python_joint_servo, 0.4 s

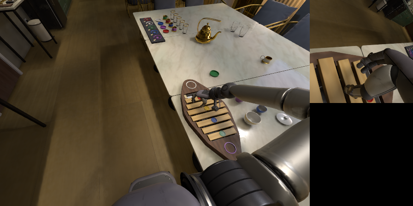R joints 154 70 -10 100 -37 -22 -55, 443 -365 99, -1 -1 -100, 86 51 -2, 39, tips 14 15 105, 18 67 106, 3 66 106, -8 34 55. Torso joints 763. Base. Head -15 55. Camera 120 -21 675, 56 -15 -82, -26 -97 0
arm.servo_j([2.690, 1.228, -0.179, 1.740, -0.651, -0.386, -0.965])
arm.gripper.move(0.039)
arm.move_thumb(0.014, 0.015, 0.105)
arm.move_index(0.018, 0.067, 0.106)
arm.move_middle(0.003, 0.066, 0.106)
arm.move_ring(-0.008, 0.034, 0.055)
torso.move(0.763)
base.move(0.000, 0.000, 0.000)
head.move(-0.262, 0.958)

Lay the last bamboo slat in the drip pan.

arm.servo_j([2.785, 1.268, -0.246, 1.772, -0.662, -0.417, -1.032])
